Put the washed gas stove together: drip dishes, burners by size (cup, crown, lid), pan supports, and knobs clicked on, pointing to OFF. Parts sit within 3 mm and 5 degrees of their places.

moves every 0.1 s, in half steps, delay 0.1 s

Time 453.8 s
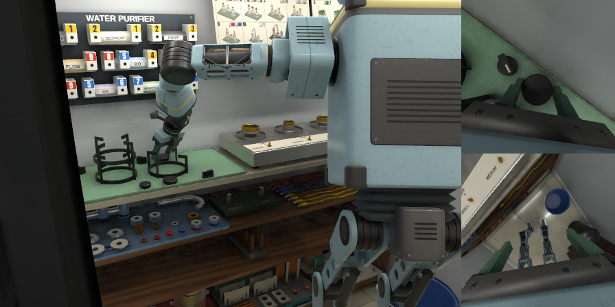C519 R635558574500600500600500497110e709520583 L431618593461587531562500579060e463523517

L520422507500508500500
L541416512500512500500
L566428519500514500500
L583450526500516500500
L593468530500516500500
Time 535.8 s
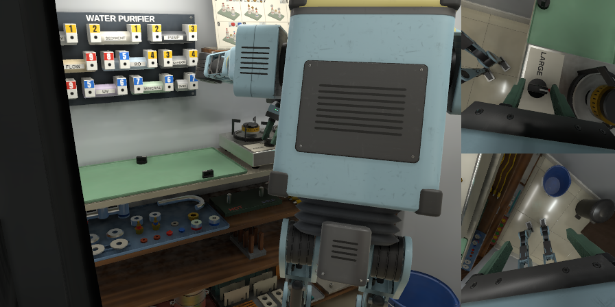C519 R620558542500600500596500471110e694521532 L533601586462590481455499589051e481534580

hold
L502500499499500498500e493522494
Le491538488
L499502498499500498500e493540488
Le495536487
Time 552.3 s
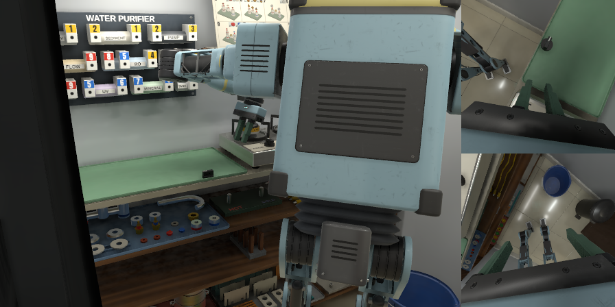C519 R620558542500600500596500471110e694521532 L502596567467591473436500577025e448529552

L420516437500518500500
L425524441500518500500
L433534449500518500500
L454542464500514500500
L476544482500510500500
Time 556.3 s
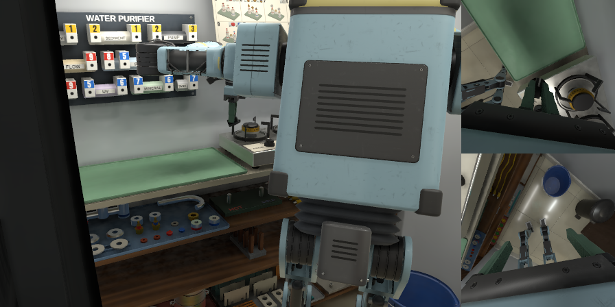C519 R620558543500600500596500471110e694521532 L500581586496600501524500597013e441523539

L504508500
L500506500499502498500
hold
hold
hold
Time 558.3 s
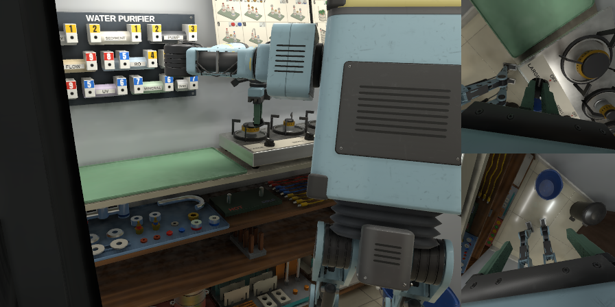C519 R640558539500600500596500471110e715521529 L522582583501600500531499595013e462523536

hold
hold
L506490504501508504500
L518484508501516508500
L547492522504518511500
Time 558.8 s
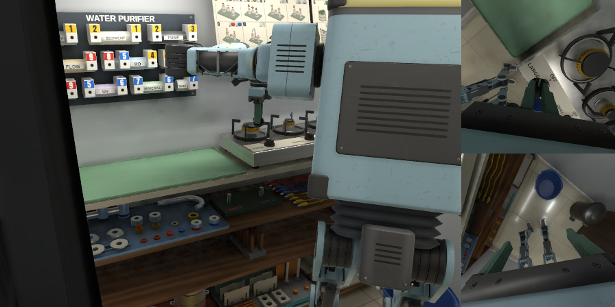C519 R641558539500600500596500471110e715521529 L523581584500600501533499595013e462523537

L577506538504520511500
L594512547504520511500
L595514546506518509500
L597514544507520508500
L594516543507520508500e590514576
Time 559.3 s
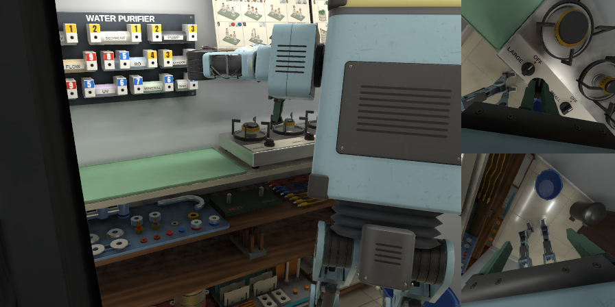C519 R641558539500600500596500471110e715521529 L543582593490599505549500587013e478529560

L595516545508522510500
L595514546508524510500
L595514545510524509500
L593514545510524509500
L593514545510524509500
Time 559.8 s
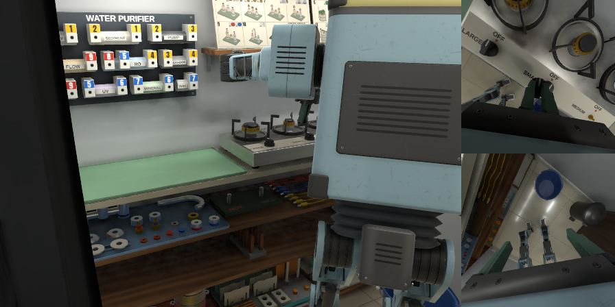C519 R641558539500600500596500471110e715521529 L568586606483597515566500575013e504533578

L593514545510524509500
L595514546511522506500
L595514546511520506500
L595514546510520505500
L590514542509520505500
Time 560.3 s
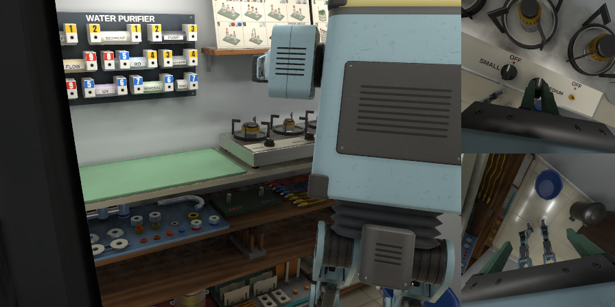C519 R641558539500600500596500471110e715521529 L597591620479594528581500558013e537534585

L569516533509520505500
L544518524510516503500
L518516514507512502500
L504510505
hold
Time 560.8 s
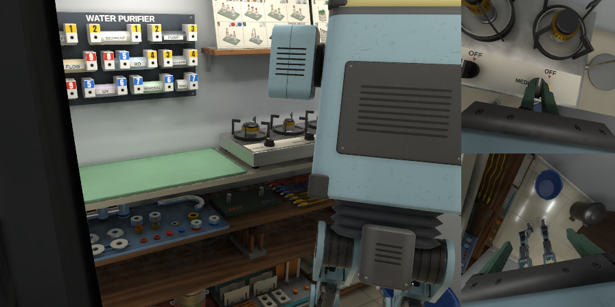C519 R641558539500600500596500471110e715521529 L610595626481591537589500546013e548535585

L500502500
hold
hold
hold
L516500509
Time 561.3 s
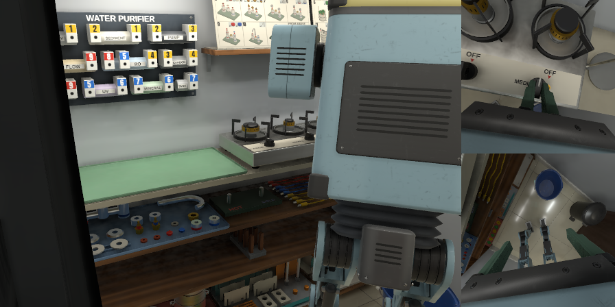C519 R641558539500600500596500471110e715521529 L610595627481591537589500546013e548536585

L531502518
L533506517
L520510512
L509514505
L503514501
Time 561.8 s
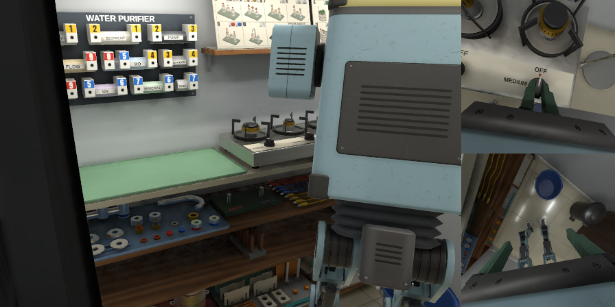C519 R641558539500600500596500471110e715521529 L616597630481591537589500546013e555536583

L500514500500502500500
L500512500
L500508500
hold
hold
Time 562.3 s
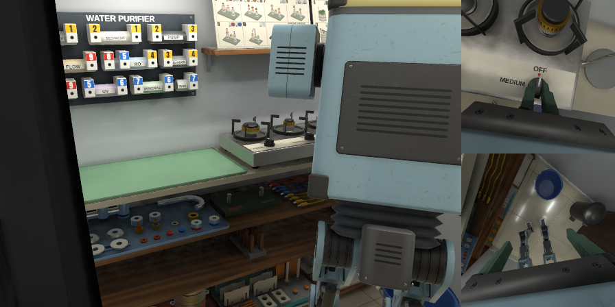C519 R641558539500600500596500471110e715521529 L616600630481591538589500545013e556538583

L500508500
L500516500
L500518500
L500522500
L500528500
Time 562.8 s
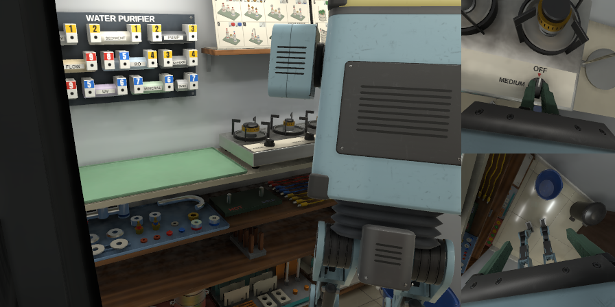C519 R641558539500600500596500471110e715521529 L616601630481590538589500545013e556538583

L500532500
hold
hold
hold
L500518500
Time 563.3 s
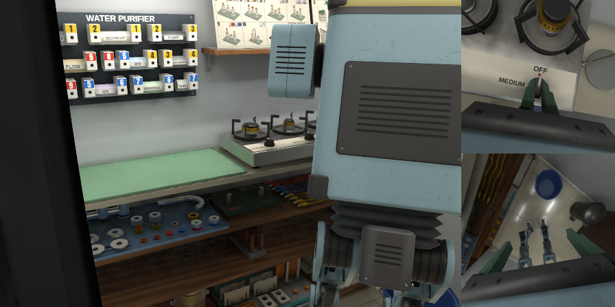C519 R641558539500600500596500471110e715521529 L616601630480590539589500546013e556538582

L500508500
L500502500
L500498500
hold
hold
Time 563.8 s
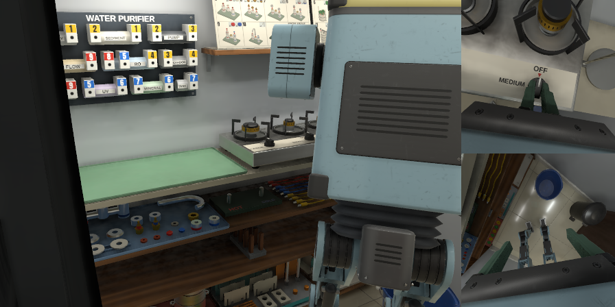C519 R641558539500600500596500471110e715521529 L616601630481591538589500545013e556538583

hold
hold
hold
L500498500500500500512
hold
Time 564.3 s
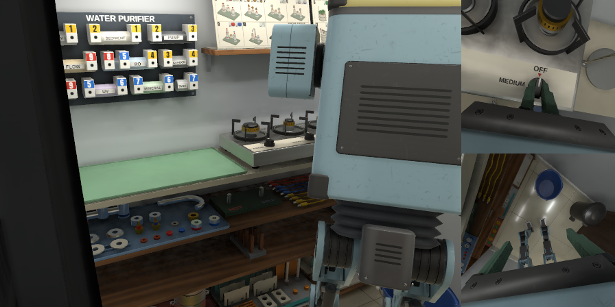C519 R641558539500600500596500471110e715521529 L616601630481591537589500545013e556538583

hold
hold
hold
hold
hold
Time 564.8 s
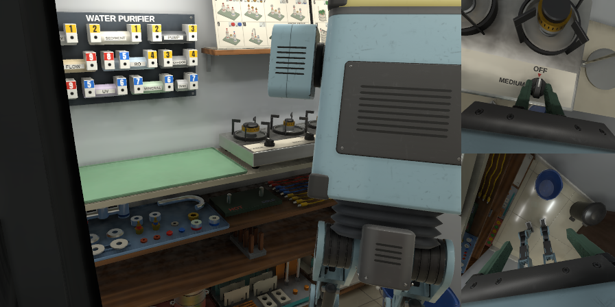C519 R641558539500600500596500471110e715521529 L616601630481591538589500545025e556538583

L500478500
L500454500
L500428500
L499416498500500500540
L500406500500500500540
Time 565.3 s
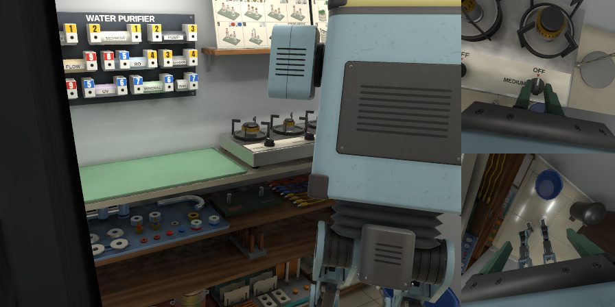C519 R641558539500600500596500471110e715521529 L616592630481591538589500545025e555533584

L500412500500500500540
L500430500500500500540
L500452500500500500540
L500472500501500502534
L498486501
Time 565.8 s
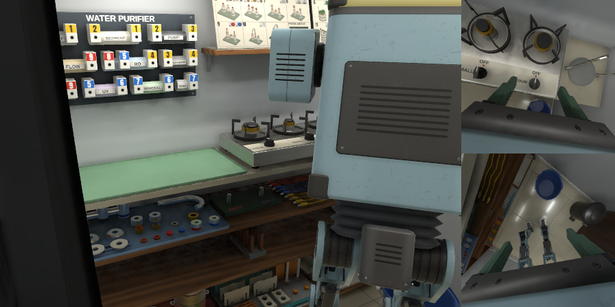C519 R641558539500600500596500471110e715521529 L616570630481591538589499545097e554522585

L500496500
hold
L500500500
hold
hold
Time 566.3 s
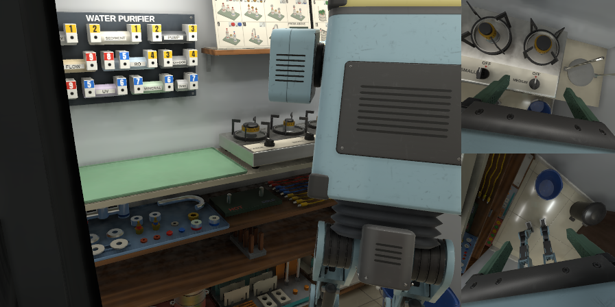C519 R641558539500600500596500471110e715521529 L616569630481590538589500545109e554522585

hold
hold
hold
hold
hold
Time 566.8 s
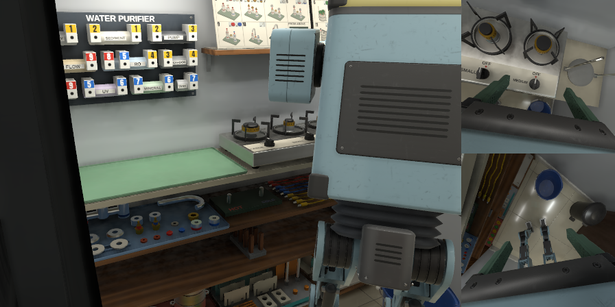C519 R641558539500600500596500471110e715521529 L616569630481590538589500545109e554522585

hold
hold
hold
hold
hold
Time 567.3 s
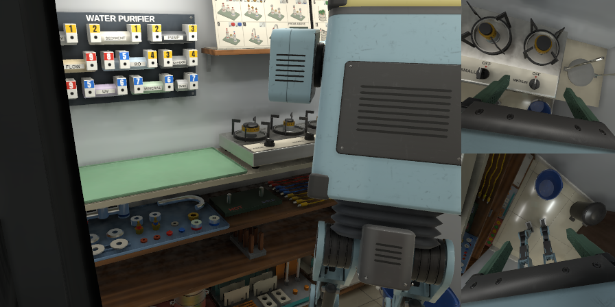C519 R641558539500600500596500471110e715521529 L616569630481590538589500545109e554522585

hold
hold
hold
hold
hold
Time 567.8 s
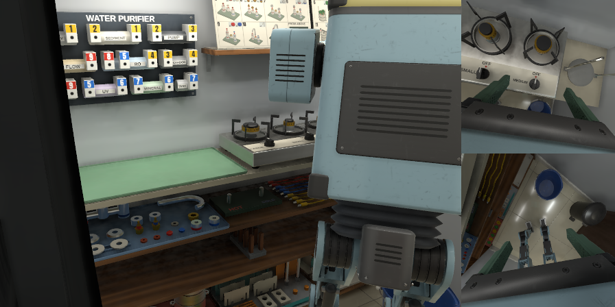C519 R641558539500600500596500471110e715521529 L616569630481590538589500545109e554522585

done
